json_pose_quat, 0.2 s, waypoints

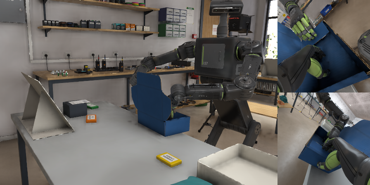R 475 -96 844, 4 32 -95, 7 94 32, 51, tips 15 14 124, 21 80 125, 4 80 125, -13 80 122, -28 82 109. L 506 44 798, 1 0 -100, 6 100 0, 50, tips 15 -14 124, 21 -79 125, 4 -79 125, -13 -79 122, -28 -82 109. Base. Camera 1286 893 1202, -57 -80 -20, -81 58 1
{"right": {"position": [0.475, -0.096, 0.844], "rotation": [0.015, 0.036, 0.986, 0.164], "gripper": 0.051, "thumb": [0.015, 0.014, 0.124], "index": [0.021, 0.080, 0.125], "middle": [0.004, 0.080, 0.125], "ring": [-0.013, 0.080, 0.122], "little": [-0.028, 0.082, 0.109]}, "left": {"position": [0.506, 0.044, 0.798], "rotation": [0.003, 0.031, 1.000, 0.001], "gripper": 0.050, "thumb": [0.015, -0.014, 0.124], "index": [0.021, -0.079, 0.125], "middle": [0.004, -0.079, 0.125], "ring": [-0.013, -0.079, 0.122], "little": [-0.028, -0.082, 0.109]}, "base": [0.000, 0.000, 0.000]}

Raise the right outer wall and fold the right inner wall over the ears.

{"right": {"position": [0.475, -0.096, 0.840], "rotation": [0.013, 0.036, 0.991, 0.130], "gripper": 0.050, "middle": [0.004, 0.079, 0.125]}, "left": {"position": [0.504, 0.050, 0.784], "rotation": [-0.001, 0.033, 0.999, 0.019], "gripper": 0.049, "index": [0.021, -0.075, 0.126], "middle": [0.004, -0.081, 0.126], "ring": [-0.012, -0.079, 0.121], "little": [-0.028, -0.081, 0.109]}}
